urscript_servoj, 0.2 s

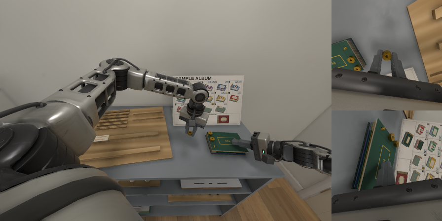R joints 89 18 -135 61 24 38 154, 567 -5 63, 15 85 -51, 8 50 86, 0. L joints 93 40 -105 97 91 -77 62, 461 181 96, -1 1 -100, -10 100 1, 21. Torso joints 458. Base. Camera 109 53 495, 63 49 -60, 62 -79 0
servoj([1.5510, 0.3077, -2.3489, 1.0632, 0.4105, 0.6604, 2.6954]) # right
rq_move(255) # right
servoj([1.6249, 0.7056, -1.8322, 1.6897, 1.5859, -1.3504, 1.0747]) # left
rq_move(206) # left
set_torso([0.458])
set_base([0.000, 0.000, 0.0000])

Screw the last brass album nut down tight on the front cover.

servoj([1.5519, 0.3081, -2.3490, 1.0635, 0.4105, 0.6609, 2.6959]) # right
servoj([1.5945, 0.5869, -1.8181, 1.5889, 1.5881, -1.3365, 1.3568]) # left
rq_move(220) # left
